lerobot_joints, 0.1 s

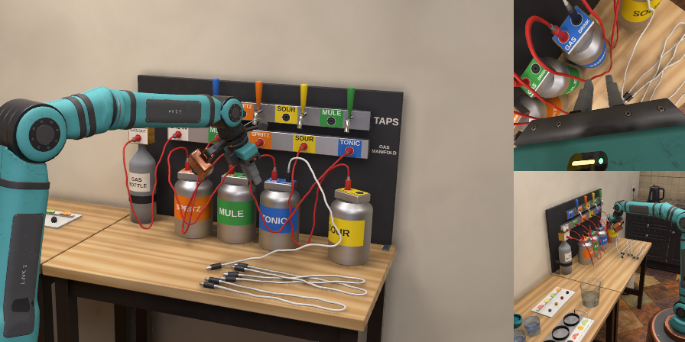R joints 41 4 92 -4 54 -164, 616 -507 1016, 32 -37 -87, -81 -58 -6, 24. Camera -1212 -557 1493, 97 2 -24, 3 -100 3
{"j1.pos": 41.4, "j2.pos": 4.4, "j3.pos": 92.0, "j4.pos": -4.2, "j5.pos": 54.4, "j6.pos": -164.2, "grip.pos": 22}

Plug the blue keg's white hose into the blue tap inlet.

{"j1.pos": 42.1, "j2.pos": 5.5, "j3.pos": 90.7, "j4.pos": -1.2, "j5.pos": 65.0, "j6.pos": -163.7, "grip.pos": 22}
